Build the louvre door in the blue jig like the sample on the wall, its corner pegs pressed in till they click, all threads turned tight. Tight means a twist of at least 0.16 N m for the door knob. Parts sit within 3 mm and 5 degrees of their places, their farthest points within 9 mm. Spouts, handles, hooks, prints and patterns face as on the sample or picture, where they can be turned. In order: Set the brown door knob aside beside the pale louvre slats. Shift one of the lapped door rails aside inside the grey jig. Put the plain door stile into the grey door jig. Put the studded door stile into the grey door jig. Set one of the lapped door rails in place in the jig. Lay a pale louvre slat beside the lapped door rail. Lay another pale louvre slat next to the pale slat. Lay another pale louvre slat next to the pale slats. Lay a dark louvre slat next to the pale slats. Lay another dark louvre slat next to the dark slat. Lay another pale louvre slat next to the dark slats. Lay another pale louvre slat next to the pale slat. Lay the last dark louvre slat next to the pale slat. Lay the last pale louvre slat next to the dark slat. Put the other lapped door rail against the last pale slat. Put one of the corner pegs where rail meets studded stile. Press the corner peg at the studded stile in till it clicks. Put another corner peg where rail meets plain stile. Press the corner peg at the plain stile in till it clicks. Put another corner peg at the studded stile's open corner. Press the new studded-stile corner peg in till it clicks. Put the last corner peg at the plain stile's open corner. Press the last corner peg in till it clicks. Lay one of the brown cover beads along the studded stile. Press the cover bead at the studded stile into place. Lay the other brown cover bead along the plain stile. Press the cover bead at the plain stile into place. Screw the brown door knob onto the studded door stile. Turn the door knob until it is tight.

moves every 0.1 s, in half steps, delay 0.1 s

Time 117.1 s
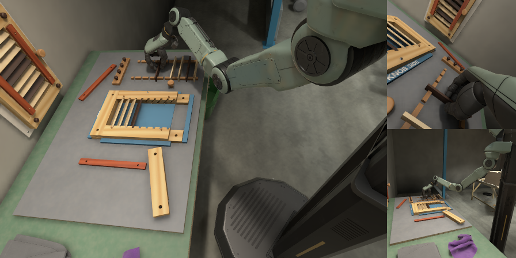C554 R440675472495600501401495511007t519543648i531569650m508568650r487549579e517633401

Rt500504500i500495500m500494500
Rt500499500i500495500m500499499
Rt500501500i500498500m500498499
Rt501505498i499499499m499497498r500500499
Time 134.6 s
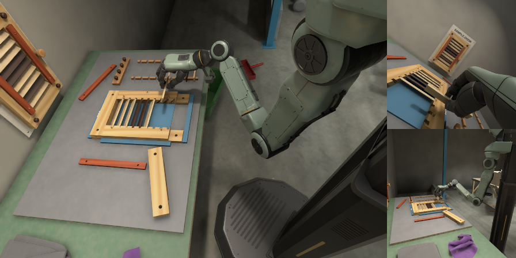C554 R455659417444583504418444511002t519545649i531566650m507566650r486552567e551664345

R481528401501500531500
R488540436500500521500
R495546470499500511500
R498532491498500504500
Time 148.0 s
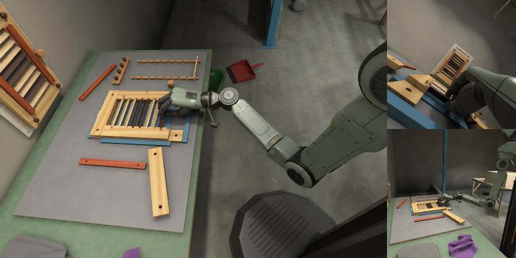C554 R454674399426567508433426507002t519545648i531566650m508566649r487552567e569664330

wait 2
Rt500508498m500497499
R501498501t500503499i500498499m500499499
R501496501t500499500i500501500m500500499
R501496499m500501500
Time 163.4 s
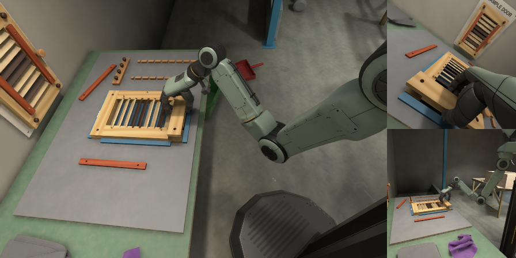C554 R469668397495600496401495511044t519524649i531587650m508587649r487551567e552658347

R500516500
R501508501
R501502504
R500500503503500500500
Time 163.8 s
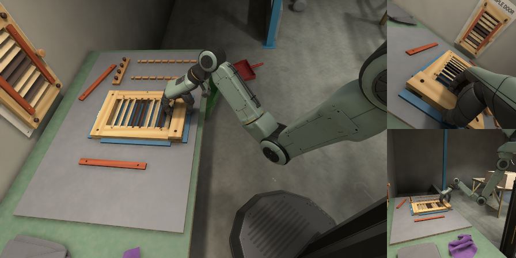C554 R469671398495600496401495511044t519524649i531587650m508587649r487551567e553658346

R500500500506500500500
R497500497
R496500498
R499504499501500507500
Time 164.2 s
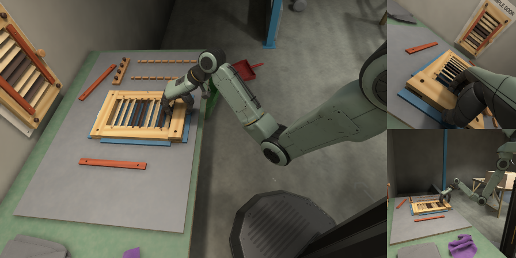C554 R469671397495600498401495511044t520524649i531587650m508587649r487551567e553658346

R503508500502500514500
R504508499502500517500
R504506499502500514500
R503504500
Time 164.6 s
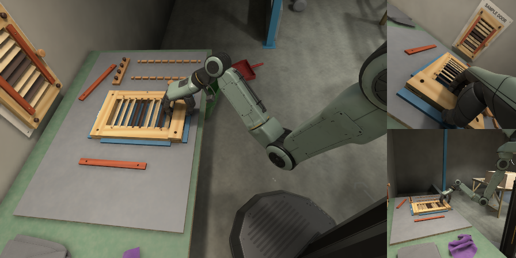C554 R469673397484599499402484511044t519524649i531587650m508587649r487551567e558660341

R500500500500500503500
R500500500
hold
hold
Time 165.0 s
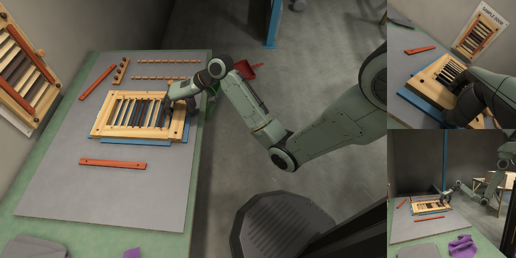C554 R469673398483598499402483511045t519523649i531587650m508587650r487551567e559661341

hold
Rt500513498i499494499m500494499
Rt500501500i500499500m500499500
Rt500499500i500501500m500501500
Ri500501500
Rt500500499i500502500m500501500
Ri500502500m500501500
Rt500496500i500507500m500505500r500500501
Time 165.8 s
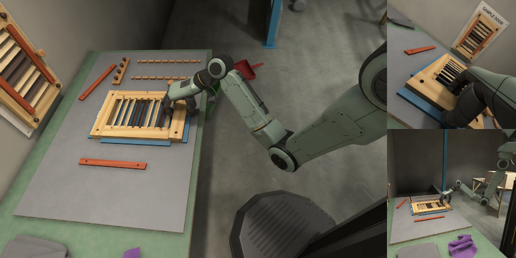C554 R469673397483598499402483511048t519521648i531588650m508589650r487551567e559661341

Rt500495500i500509500m500506500r500498506
Ri500510500m500506500r500497509
Rt500499500i500509500m500504500r500498509
Ri500509500m500504500r500499506
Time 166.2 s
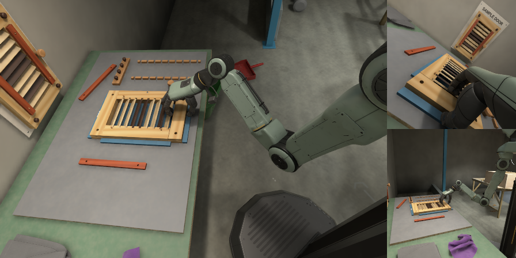C554 R469672397482598499402483511057t519517648i530592650m508594649r487549574e559661341

Ri501509500r500500504
R497496500
R497482500i501501500m499502501
R500464500i500496500r500500501
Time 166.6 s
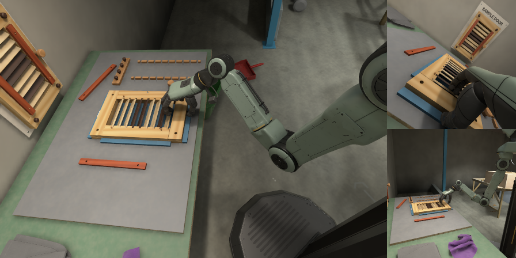C554 R469672397482598499402483511062t519517648i531600650m508597649r487548579e558660342

R500450500i500495500m500498500
R500458500
R500478500i500498500
hold
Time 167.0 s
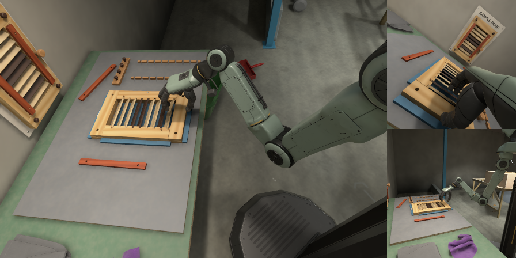C554 R469663397482598500402483511059t519517648i531596650m508595650r487548580e555659345

hold
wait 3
Rt500497501i498504501m499494498
Rt500488502i495514502m498479487
Rt500478501i494524501m499464466
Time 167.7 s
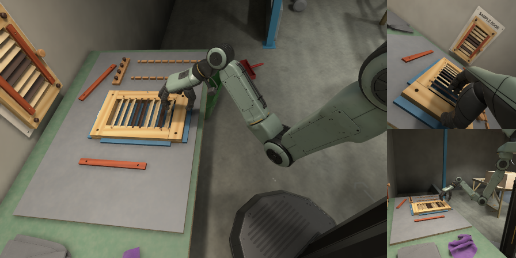C554 R469663397483598499402483511060t519516649i530597650m508591648r487548580e555659345

Rt501476499i493521499m500465450
Rt501482497i493515496m502482458
Rm501494476
Rt500496499m500499490
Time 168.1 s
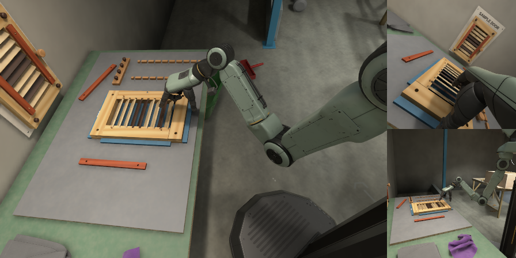C554 R469663397483598499402483511079t520490648i521621650m508554596r487548580e555659345

hold
hold
hold
hold
B503500495
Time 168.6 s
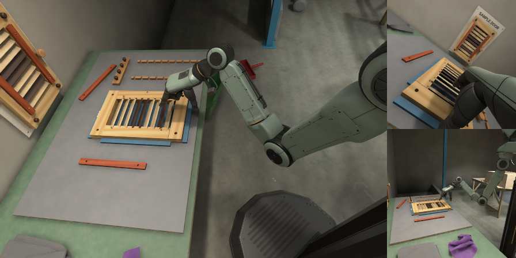C554 R469663397483598499402483511080t520487647i520620650m507553590r487548580e555659345

B507500486
B512500476
R501502504 B516500468
B521499460
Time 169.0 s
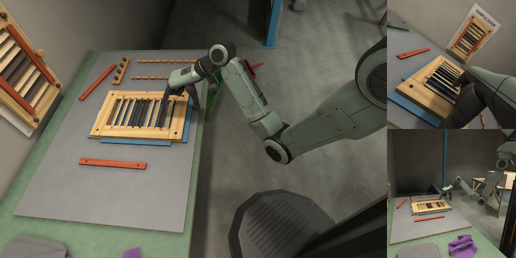C554 R472663407483598501403483516080t520487647i520620650m507553590r487548580e555659351

B525499452
B527499447
B529499443
R501500501500502500500 B531498439
